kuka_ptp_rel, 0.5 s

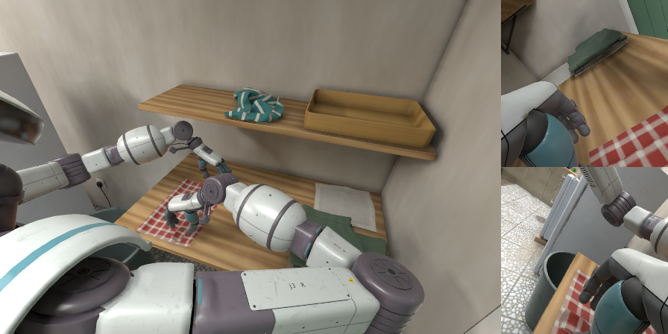R joints 94 61 -76 133 93 -48 -27, 477 -57 860, -1 17 -99, 0 99 17, 44, tips 21 26 153, 30 90 154, 6 90 154. L joints 93 28 -60 87 93 -68 -43, 763 -47 853, 0 -14 -99, -1 99 -14, 45, tips 21 -26 153, 30 -91 154, 6 -91 154. Torso joints 371. Base. Camera 24 -452 1504, 78 26 -57, 33 -94 2

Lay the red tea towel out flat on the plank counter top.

R: PTP_REL {A1 -1.09, A2 3.56, A3 1.56, A4 -1.54, A5 3.67, A6 0.66, A7 -4.30}
R: GRIP(40.9)
R: SET_thumb({thumb_x -0.1, thumb_y 3.3, thumb_z 0.0})
R: SET_index({index_x 0.0, index_y -1.1, index_z 0.0})
L: PTP_REL {A1 -2.21, A2 4.78, A3 1.27, A4 5.93, A5 -1.25, A6 1.89, A7 3.30}
L: GRIP(42.9)
L: SET_thumb({thumb_x -0.3, thumb_y -1.2, thumb_z 0.0})
L: SET_index({index_x 0.0, index_y 1.1, index_z 0.0})
L: SET_middle({middle_x 0.0, middle_y 1.4, middle_z 0.1})
